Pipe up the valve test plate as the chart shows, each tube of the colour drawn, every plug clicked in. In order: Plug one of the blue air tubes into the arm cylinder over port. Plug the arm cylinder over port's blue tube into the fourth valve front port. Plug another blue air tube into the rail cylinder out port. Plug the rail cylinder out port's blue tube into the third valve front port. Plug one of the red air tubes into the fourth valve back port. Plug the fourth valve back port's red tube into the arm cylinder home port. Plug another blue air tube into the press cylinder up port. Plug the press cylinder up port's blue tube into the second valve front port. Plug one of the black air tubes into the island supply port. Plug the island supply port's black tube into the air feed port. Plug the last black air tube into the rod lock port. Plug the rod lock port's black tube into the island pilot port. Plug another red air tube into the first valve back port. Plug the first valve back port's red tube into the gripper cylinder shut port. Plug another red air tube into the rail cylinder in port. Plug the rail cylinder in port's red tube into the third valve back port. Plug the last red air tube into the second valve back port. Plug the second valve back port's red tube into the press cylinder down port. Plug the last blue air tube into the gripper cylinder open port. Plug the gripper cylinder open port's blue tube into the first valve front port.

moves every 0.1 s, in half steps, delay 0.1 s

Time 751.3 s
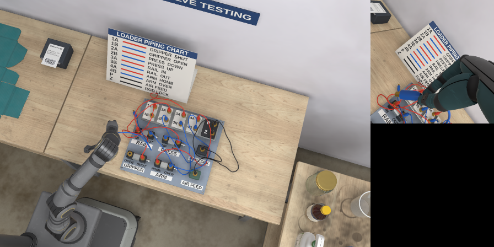C573 R443891354500600501503499600000t515533605i514546606m505537556e398893289

R544588513505422472500m500500501
R539616519505432481500
R528642519503448486500
R518658512502468492500
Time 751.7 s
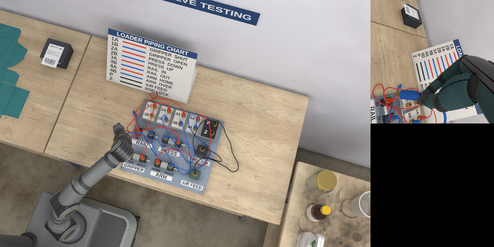C573 R450906356513599506462500593000t515533605i514546606m505537557e400893289

R509666506501484496500t499509497i502491497
R501668502i502490497
R500670502t499510497i502489497m500500499
R498664500
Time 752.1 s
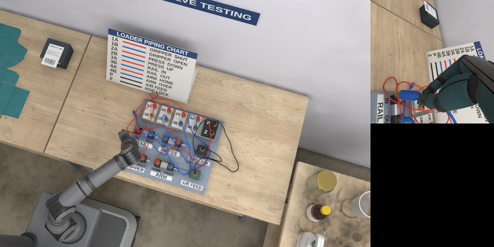C573 R452932357515599508453500588000t515532605i514545606m505537557e397892286

R500656500
R500634500m500501499
R500608500
R500576500
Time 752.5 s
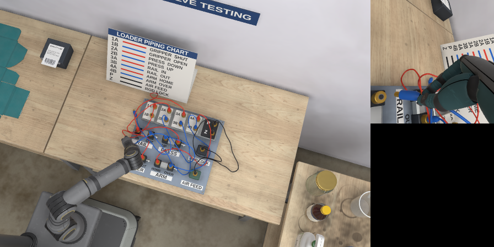C573 R452957357515599508453500588000t515532606i514545606m505537556e398892287

R500544500t498509497i501492497
Rm500499501
R500504500
Rt498508498
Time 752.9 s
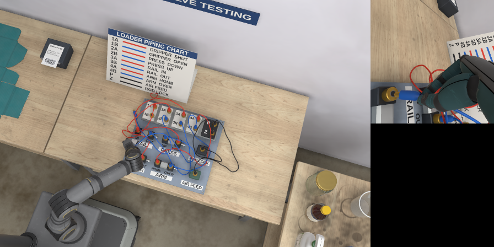C573 R452964357515599508453500588000t515533605i514545606m505537555e399893288

Rm500500501
hold
R500504502
R497510505i501491497
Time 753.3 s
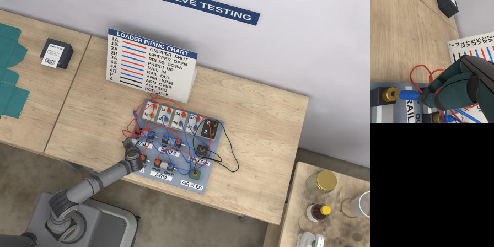C573 R452964357515599508453500588000t515533606i514546606m505537557e399893288

R497512505
R499512506
R501510502
R502510500
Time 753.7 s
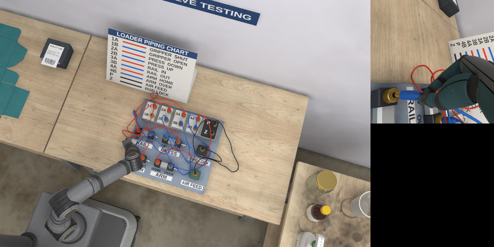C573 R451966358515599508453500588000t515533606i513546606m505537557e400893289

R500508500
R498508500
hold
hold
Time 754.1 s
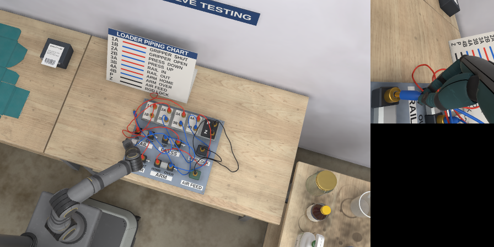C573 R451967358515599508453500588000t515534605i513546606m505537557e400893289

hold
hold
Rt499508497i502490497
R500504498i502489497
R499504498t499509497m500500499
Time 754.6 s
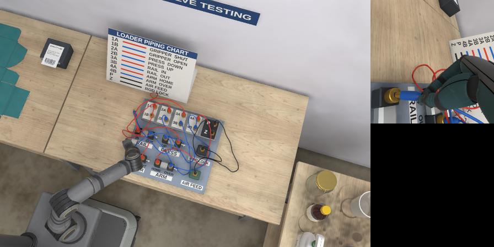C573 R451967358515599508453500588000t515533606i514546606m505537557e400893289

R496502493499500504500
R492502490497500505500
R489502487496500509500
R489502487493498511500
